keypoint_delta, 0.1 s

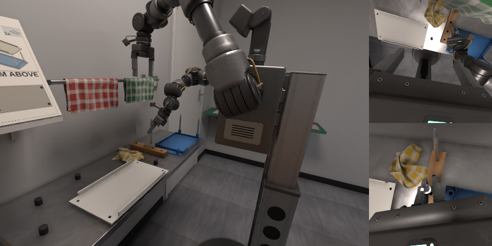R -180 353 1009, -58 82 2, 4 0 100, 11. L -189 27 869, 0 100 0, 40 0 92, 110. Base. Camera 487, 2 28 96, 100 -7 0

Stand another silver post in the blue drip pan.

R546493503503500490496500469 L500500500 B500500500
